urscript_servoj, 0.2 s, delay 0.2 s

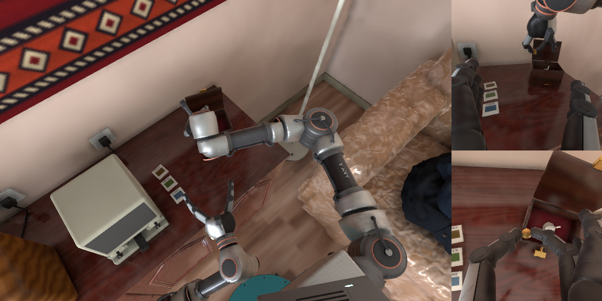R joints 90 25 -87 98 56 -87 153, 732 -126 907, 57 -9 -82, 11 -98 19, 10, tips 0 -15 145, 23 79 145, 0 12 146, -23 79 145. L joints 30 8 -78 130 -48 -88 148, 473 -28 924, 97 -23 -3, -23 -97 0, 126, tips 0 76 145, 23 -74 147, 0 -74 147, -23 -74 147. Torso joints 522. Camera 188 72 1748, 41 -25 -88, -56 -83 -3
servoj([1.5764, 0.4450, -1.5241, 1.7115, 0.9718, -1.5241, 2.6667]) # right
rq_move(235) # right
set_thumb([0.000, -0.015, 0.145]) # right
set_index([0.023, 0.079, 0.145]) # right
set_middle([0.000, 0.012, 0.146]) # right
set_ring([-0.023, 0.079, 0.145]) # right
servoj([0.5311, 0.1431, -1.3680, 2.2715, -0.8376, -1.5283, 2.5750]) # left
rq_move(0) # left
set_thumb([0.000, 0.076, 0.145]) # left
set_index([0.023, -0.074, 0.147]) # left
set_middle([0.000, -0.074, 0.147]) # left
set_ring([-0.023, -0.074, 0.147]) # left
set_torso([0.522])

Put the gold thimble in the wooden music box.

servoj([1.5764, 0.4669, -1.5613, 1.6235, 0.9321, -1.6317, 2.8226]) # right
rq_move(255) # right
set_thumb([0.000, -0.007, 0.141]) # right
set_index([0.023, 0.078, 0.145]) # right
set_middle([0.000, 0.001, 0.142]) # right
set_ring([-0.023, 0.078, 0.145]) # right
servoj([0.5301, 0.1446, -1.3686, 2.2710, -0.8387, -1.5271, 2.5767]) # left
